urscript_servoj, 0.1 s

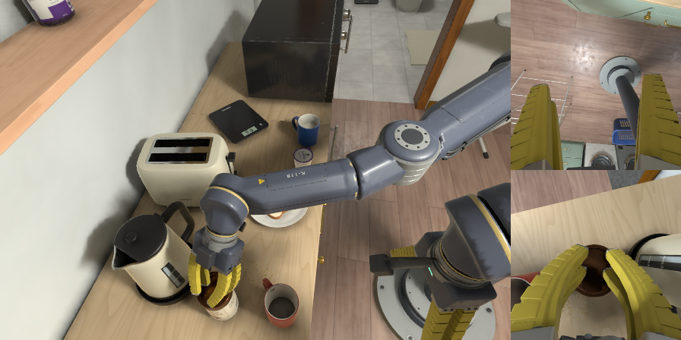R joints 85 -8 84 29 101 80 103, 923 -230 140, 47 26 -84, 48 -88 -1, 23. L joints 96 13 -85 86 136 -120 89, 602 -7 253, 0 0 -100, -44 -90 0, 110. Camera 870 12 789, -23 -59 -77, -88 47 -9
servoj([1.4768, -0.1480, 1.4621, 0.5014, 1.7550, 1.4001, 1.7930]) # right
rq_move(201) # right
servoj([1.6761, 0.2350, -1.4754, 1.5067, 2.3794, -2.0942, 1.5454]) # left
rq_move(0) # left

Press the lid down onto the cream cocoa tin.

servoj([1.4347, -0.1121, 1.4744, 0.4205, 1.7759, 1.3279, 1.8391]) # right
rq_move(205) # right
servoj([1.6734, 0.2303, -1.4755, 1.4952, 2.3786, -2.0963, 1.5394]) # left
